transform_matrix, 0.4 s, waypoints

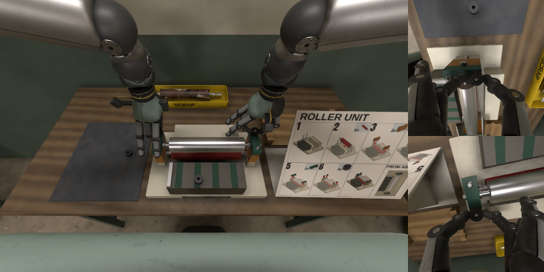R 445 -164 134, -1 0 -100, 11 99 0, 20, tips 0 -19 144, 23 85 142, 0 19 146, -23 88 141. L 445 147 133, 0 0 -100, 99 -12 0, 22, tips 0 21 145, 23 -89 140, 0 -18 146, -23 -85 142. Base. Head 0 55. Camera 126 0 558, 57 0 -82, 0 -100 0
right matrix: -0.994 0.110 -0.010 0.445 0.110 0.994 0.002 -0.164 0.010 0.001 -1.000 0.134; gripper: 0.020; thumb: 0.000 -0.019 0.144; index: 0.023 0.085 0.142; middle: 0.000 0.019 0.146; ring: -0.023 0.088 0.141
left matrix: 0.120 0.993 0.000 0.445 0.993 -0.120 0.005 0.147 0.005 -0.001 -1.000 0.133; gripper: 0.022; thumb: 0.000 0.021 0.145; index: 0.023 -0.089 0.140; middle: 0.000 -0.018 0.146; ring: -0.023 -0.085 0.142
base: 0.000 0.000 0.000
head: 0.000 0.959

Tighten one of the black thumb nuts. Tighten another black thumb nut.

right matrix: -0.578 0.816 -0.008 0.447 0.816 0.578 -0.004 -0.164 0.001 -0.009 -1.000 0.135; gripper: 0.007; thumb: 0.000 -0.018 0.143; index: 0.023 0.083 0.143; middle: 0.000 0.015 0.145; ring: -0.023 0.087 0.141
left matrix: 0.816 0.578 0.003 0.445 0.578 -0.816 0.006 0.148 0.006 -0.003 -1.000 0.133; gripper: 0.008; thumb: 0.000 0.019 0.144; middle: 0.000 -0.017 0.145; ring: -0.023 -0.084 0.142
